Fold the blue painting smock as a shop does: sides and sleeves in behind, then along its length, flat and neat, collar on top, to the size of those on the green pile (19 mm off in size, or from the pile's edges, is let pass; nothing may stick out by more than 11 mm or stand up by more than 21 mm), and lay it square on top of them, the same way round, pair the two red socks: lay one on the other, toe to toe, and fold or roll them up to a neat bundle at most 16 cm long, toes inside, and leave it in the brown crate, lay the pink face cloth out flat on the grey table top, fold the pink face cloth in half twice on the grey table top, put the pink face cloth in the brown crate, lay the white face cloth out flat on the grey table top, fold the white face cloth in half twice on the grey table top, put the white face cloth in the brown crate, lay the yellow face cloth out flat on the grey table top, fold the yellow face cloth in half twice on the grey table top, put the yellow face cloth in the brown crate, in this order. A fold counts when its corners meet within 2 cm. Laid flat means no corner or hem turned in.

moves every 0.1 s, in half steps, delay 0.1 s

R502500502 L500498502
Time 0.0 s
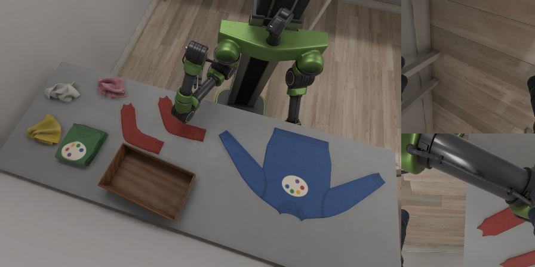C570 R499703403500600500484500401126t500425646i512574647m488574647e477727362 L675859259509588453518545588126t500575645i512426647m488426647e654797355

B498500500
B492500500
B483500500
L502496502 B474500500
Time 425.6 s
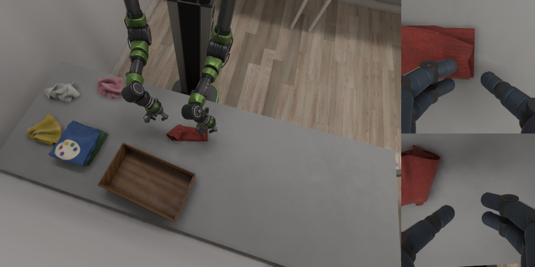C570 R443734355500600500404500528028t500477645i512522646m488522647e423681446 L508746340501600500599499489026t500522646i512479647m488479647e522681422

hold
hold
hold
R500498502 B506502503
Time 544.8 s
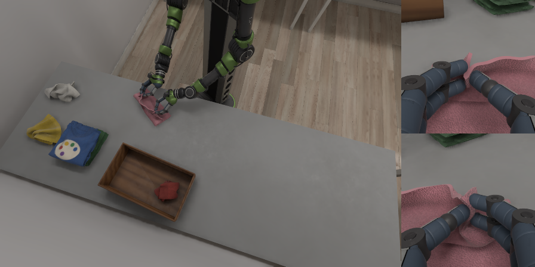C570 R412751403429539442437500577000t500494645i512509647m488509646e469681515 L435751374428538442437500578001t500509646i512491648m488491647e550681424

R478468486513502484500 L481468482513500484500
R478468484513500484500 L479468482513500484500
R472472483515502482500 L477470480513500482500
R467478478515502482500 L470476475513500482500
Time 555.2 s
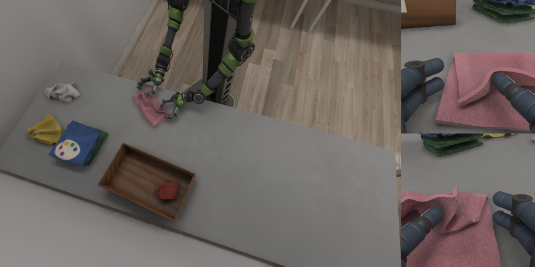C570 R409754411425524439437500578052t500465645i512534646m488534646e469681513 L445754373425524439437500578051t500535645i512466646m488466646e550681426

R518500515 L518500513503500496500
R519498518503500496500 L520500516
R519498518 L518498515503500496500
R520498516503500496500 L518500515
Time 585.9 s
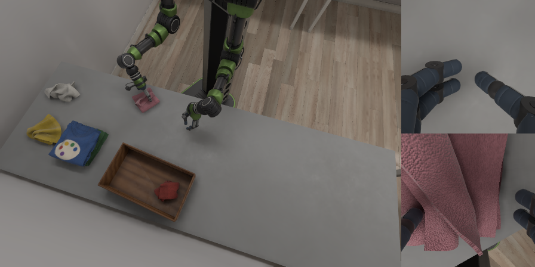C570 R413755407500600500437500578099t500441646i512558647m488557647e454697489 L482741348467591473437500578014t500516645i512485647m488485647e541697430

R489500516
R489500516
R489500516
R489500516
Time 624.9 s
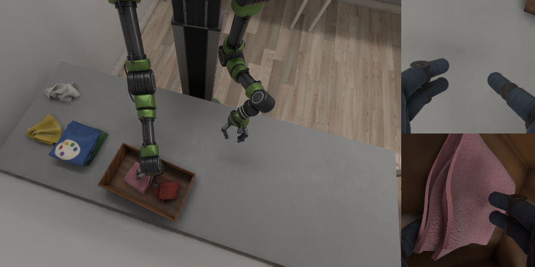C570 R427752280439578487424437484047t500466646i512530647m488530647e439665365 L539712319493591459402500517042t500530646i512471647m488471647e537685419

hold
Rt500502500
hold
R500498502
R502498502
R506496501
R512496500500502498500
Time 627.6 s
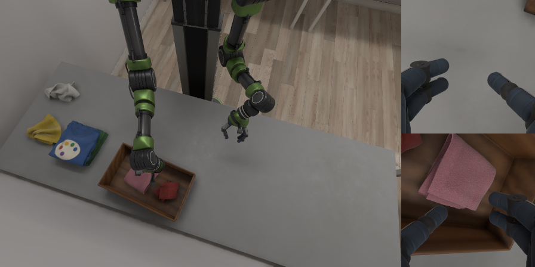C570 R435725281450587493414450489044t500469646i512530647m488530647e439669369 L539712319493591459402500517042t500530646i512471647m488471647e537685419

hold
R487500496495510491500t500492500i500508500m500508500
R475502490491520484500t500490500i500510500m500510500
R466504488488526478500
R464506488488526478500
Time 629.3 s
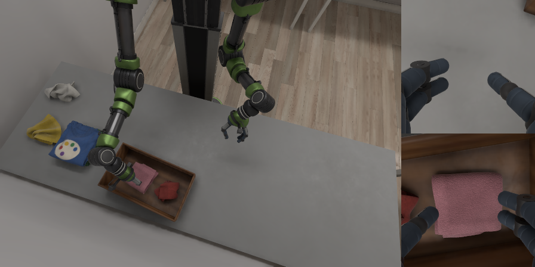C570 R415730272489599487412496547064t500459646i512540647m488540647e423670372 L539712319493591459402500517042t500530646i512471647m488471647e537685419

hold
hold
hold
hold
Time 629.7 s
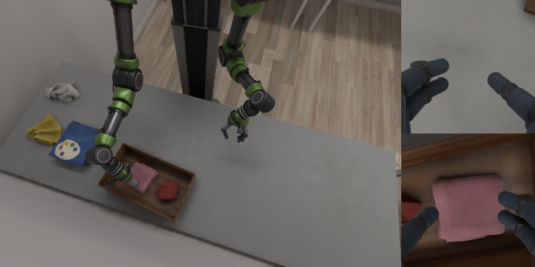C570 R414730271491599485414500551064t500459646i512540647m488540647e422671373 L539712319493591459402500517042t500530646i512471647m488471647e537685419

R500502502 L500504502
R500514502e500516498 L500516502e500518498
R500532502e500534498 L502534502e500536498
R502550502e500548498 L502550502e500550498
R502560502e500550498 L502560500e500552500
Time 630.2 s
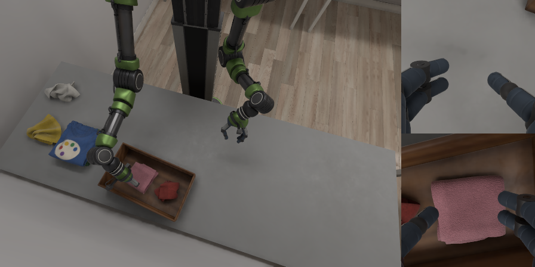C570 R414734271491598485414500551064t500459646i512540647m488540647e422676373 L539716320493591459402500517042t500530646i512471646m488471647e537690420

R502558502e500550498 L500558500e500550500
R500552502e498548498 L500554502e500550500
R500546502e498548498 L500548502e500550498
R500538502e498548498 L500540502e501550496
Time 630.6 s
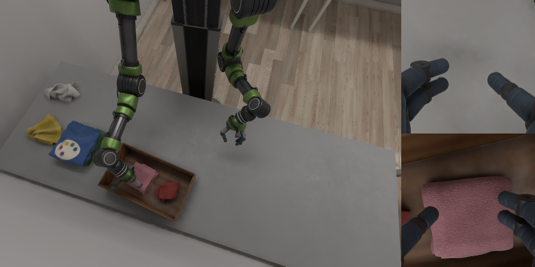C570 R414743271491599485414500551064t500459646i512540647m488540647e422682373 L539726319493591458402500517042t500530646i512471646m488471647e537697420

R500524502e500538498 L500524502e501540494
hold
hold
hold
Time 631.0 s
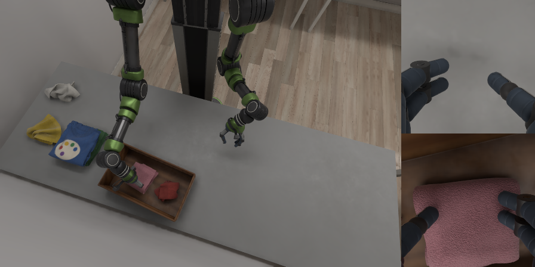C570 R414749271491598485414500551064t500459646i512540647m488540647e422690373 L539731319493591459402500517042t500530646i512471647m488471647e537704419

hold
R500506502
R500514502
R500520502
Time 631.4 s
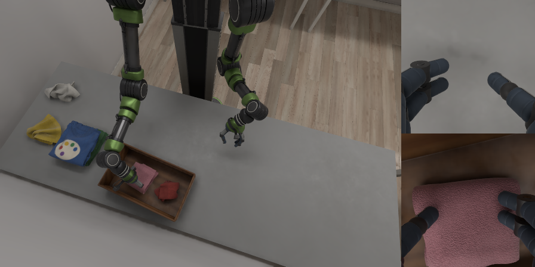C570 R414749271491599485414500551064t500459646i512540647m488540647e422690373 L539731319493591459402500517042t500530646i512471646m488471647e537704419

R500522502
R500518502
R500512502
R502508502
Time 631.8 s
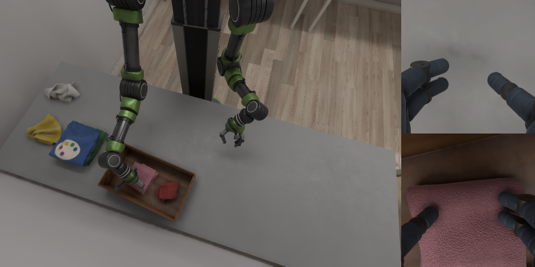C570 R414753271491599485414500551064t500459646i512540647m488540647e422689373 L539731319493591459402500517042t500530646i512471646m488471647e537704419

R502508502
hold
R500504502m500500499
Rt500500499
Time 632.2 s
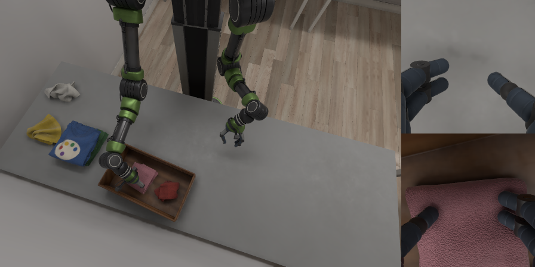C570 R414754271491599485414500551064t500459646i512540647m488540647e422689373 L539731319493591459402500517042t500530646i512471646m488471647e537704419

hold
Rm500501500
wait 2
R500502502m500501501
R500502500
R503502496t500500501
R503502492
R504502489t500500501
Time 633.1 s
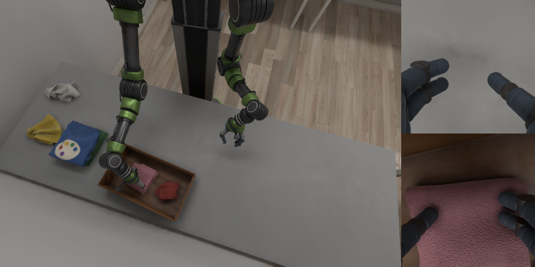C570 R414755271491599485414500551064t500459645i512540647m488540646e422689372 L539731319493591458402500517042t500530646i512471647m488471647e537704419

R504502487
R504502487
R506502487
R506502487
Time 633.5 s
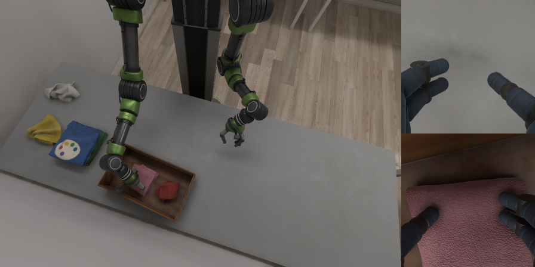C570 R415755269491599485414500551064t500460646i512540647m488541647e422687370 L539731319493591458402500517042t500530646i512471647m488471647e537704419

R506502487t500499500m500499500
R504500487
R504500487
R506502487
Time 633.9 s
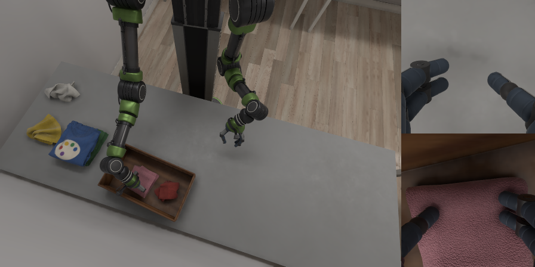C570 R416755266491599485414500551064t500460646i512540647m488541647e422685367 L539731319493591458402500517042t500530646i512471647m488471647e537704419

R506502487m500498501
hold
Rt500498499m500498500
Rm500498500
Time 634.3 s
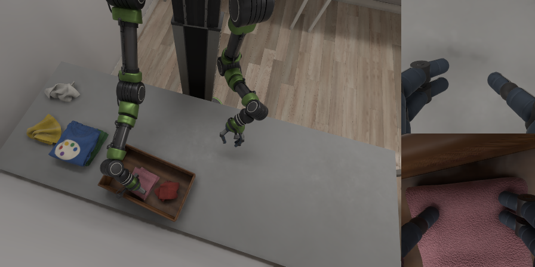C570 R416755263491599485414500551064t500459645i512540647m488541647e422683364 L539731319493591458402500517042t500530646i512471646m488471647e537704419

hold
Rm500498500
hold
R506500499i500499500
R511502496500498500500t500499501m500498500
R513502494
R514502492
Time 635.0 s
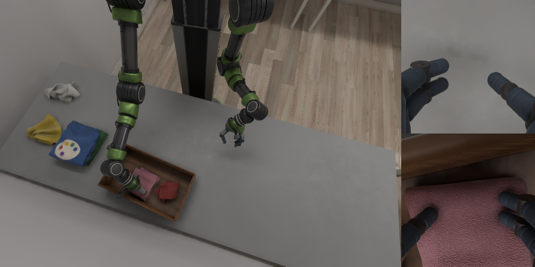C570 R417755263491598485414500551065t500458645i512540647m488540647e422683364 L539731319493591458402500517042t500530646i512471646m488471647e537704419

R513500494498498500500
R513500494
hold
R506502499i500501500
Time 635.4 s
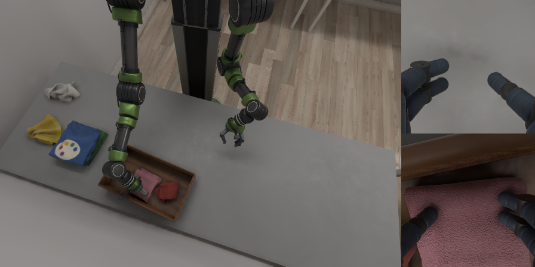C570 R419755262491598485413500550064t500458646i512540647m488540647e423682362 L539731319493591459402500517042t500530646i512471646m488471647e537704419

Rt500499500i500501500m500498499
Rt500500501
Rt500500501
R502500502t500500499m500498500
R502494502t500500499i500499500
R501486504i500499500
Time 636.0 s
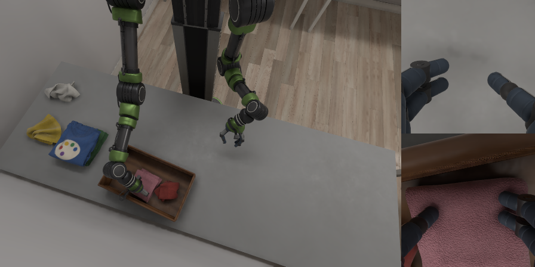C570 R420754261491598484413500549064t500459646i512540647m488540646e423681362 L539731319493591459402500517042t500530646i512471646m488471647e537704419

R501480504i500499500
R503476507i500501500m500499501
R501474504i500501500m500500501
R501472506m500501500
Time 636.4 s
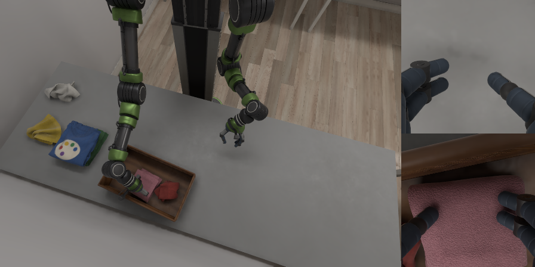C570 R420751262491598484413500549063t500459645i512540647m488538646e423683363 L539731319493591459402500517042t500530646i512471647m488471647e537704419

R503464517500498502500m500501500
R505452529498496502500m500501500
R508444538497496504500
R507440542495496503500
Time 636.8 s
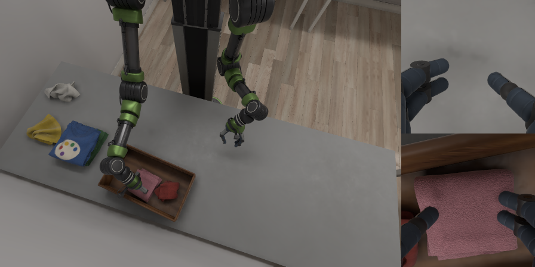C570 R421743265490598483412500548064t500459645i512540647m488539647e424687369 L539731319493591459402500517042t500530646i512471647m488471647e537704419

R507440542495496503500
R505440539495496503500
R505440539497496504500
R506444538497496504500
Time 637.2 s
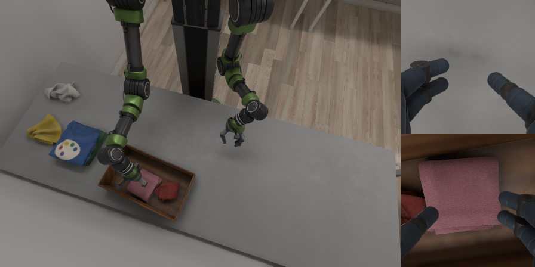C570 R422734272489597480411499546064t500459645i512540647m488540647e425691375 L539731319493591459402500517042t500530646i512471647m488471647e537704419

R505462527
hold
hold
R500498502
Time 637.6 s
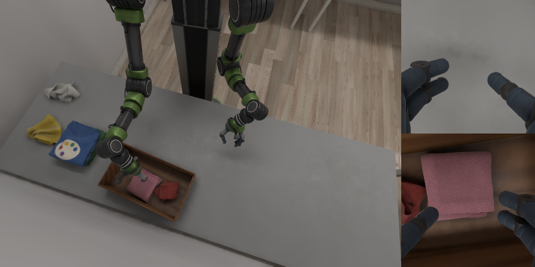C570 R422728276488597479411499545064t500459645i512540647m488540647e426693379 L539731319493591459402500517042t500530646i512471646m488471647e537704419

hold
L502498502
R500490502e500490498 L502490502e500492498
R500476502e500476498 L500476502e500478498
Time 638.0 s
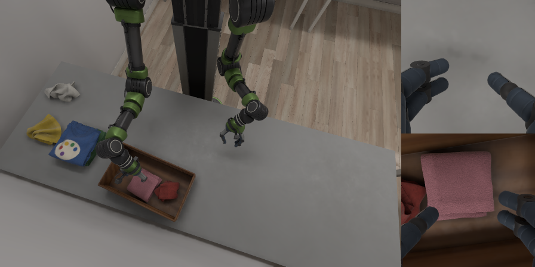C570 R422728276488597479411499545064t500459645i512540647m488540647e426693378 L539731319493591459402500517042t500530646i512471646m488471647e537704419

R500458502e500460498 L500458502e500462498
R500444502e499450496 L500444502e501454496
R500438502e499448496 L500438502e501450496
R500440502e499448496 L500440502e501450496
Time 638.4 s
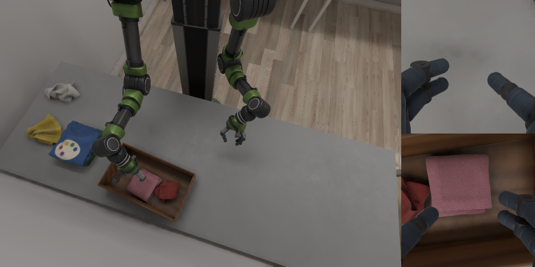C570 R422718276488597479411499545064t500459645i512540647m488540647e426685378 L539722319493591458402500517042t500530646i512471647m488471647e537696419

R500446502e500448498 L500448502e500450498
R502448502e500448498 L500450502e500450498
R502450502e500448498 L502450502e500450498
R502450502e500448498 L502450502e500450498
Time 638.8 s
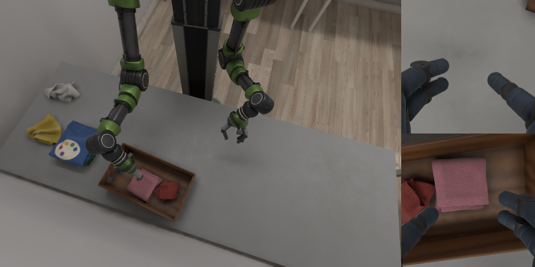C570 R422710276488597479411499545064t500459645i512540647m488540647e426678378 L539714319493591459402500517042t500530646i512471647m488471647e537689419

R500450502e500448498 L500450502e500450498
R500456502e500450500 L500456502e500450500
R500470502e500458502 L500470502e500456502
hold
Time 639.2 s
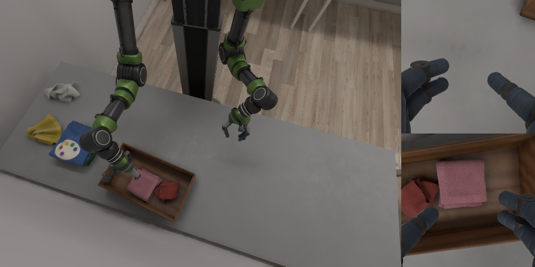C570 R422702276488597479411499545064t500459645i512540647m488540647e426669378 L539705319493591459402500517042t500530646i512471647m488471647e537680419

hold
hold
R500496502
hold
hold
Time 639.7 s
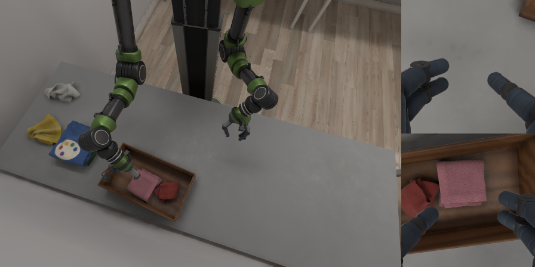C570 R422701276488597479411499545064t500459645i512540647m488540647e426667379 L539705319493591459402500517042t500530646i512471646m488471647e537677419

B500499500
B500494499
B499486498
B499477498
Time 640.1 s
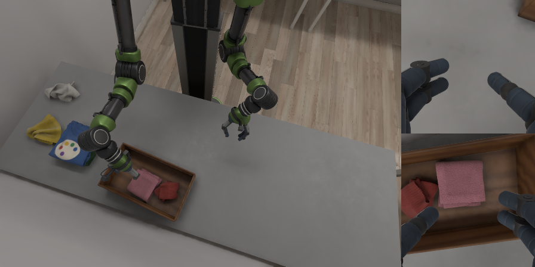C570 R421701276488597479411498545064t500459645i512540647m488540647e425666379 L538705319493591459402500518042t500530646i512471647m488471647e536677419

B499470497
B498463496
B497457495
B497451494
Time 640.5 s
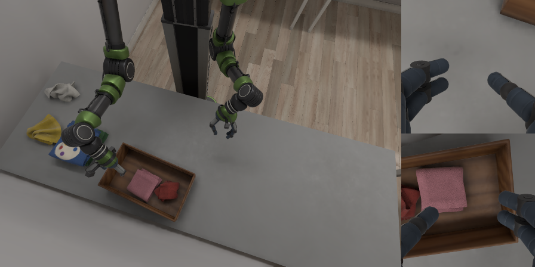C570 R405701280488597479411498546064t500459645i512540647m488540647e412667382 L522705322492591459402500519042t500530646i512471647m488471647e524677422

B497446493
B497441493
B497438493
B496435493
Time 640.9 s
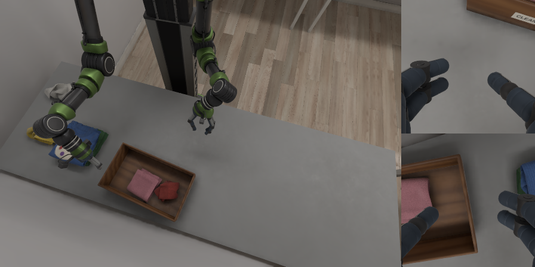C570 R374701289487597480412498548064t500459645i512540647m488540647e381666392 L493705328491591459402500521042t500530646i512471647m488471647e494677429

B496433492
B496432492
B496432492
B496433493
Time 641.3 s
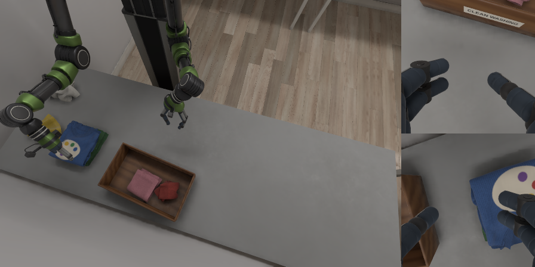C570 R346701298487597480413499550064t500459645i512540647m488540647e359667399 L465704335491591459403500523042t500530646i512471646m488471647e472677434

B496435493
B496438493
B497441493
B497445493
